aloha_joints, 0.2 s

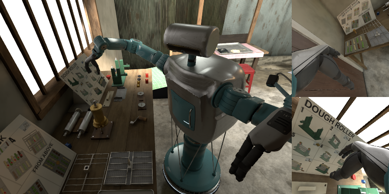R joints 151 78 -117 102 67 -96 70, 504 -522 205, 0 0 -100, 60 -80 -1, 66, tips 15 6 125, 21 87 126, 3 87 126. L joints -62 82 136 120 105 -108 25, 328 440 306, 0 0 -100, -100 0 0, 96, tips 15 12 123, 21 -106 124, 4 -106 125. Torso joints 185. Base. Camera 631 523 642, -36 -74 -56, -88 47 -6
[-1.076, 1.432, 2.366, 2.086, 1.826, -1.889, 0.440, 1.00, 0.015, 0.012, 0.123, 0.021, -0.106, 0.124, 0.004, -0.106, 0.125, 2.631, 1.365, -2.040, 1.788, 1.173, -1.668, 1.215, 0.68, 0.015, 0.006, 0.125, 0.021, 0.087, 0.126, 0.003, 0.087, 0.126, 0.185, 0.000, 0.000, 0.000]

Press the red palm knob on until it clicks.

[-1.077, 1.433, 2.366, 2.087, 1.825, -1.889, 0.440, 1.00, 0.015, 0.012, 0.123, 0.021, -0.106, 0.124, 0.004, -0.106, 0.125, 2.650, 1.509, -2.001, 1.746, 1.122, -1.629, 0.984, 0.68, 0.015, 0.007, 0.125, 0.021, 0.087, 0.126, 0.004, 0.087, 0.126, 0.185, 0.000, 0.000, 0.000]
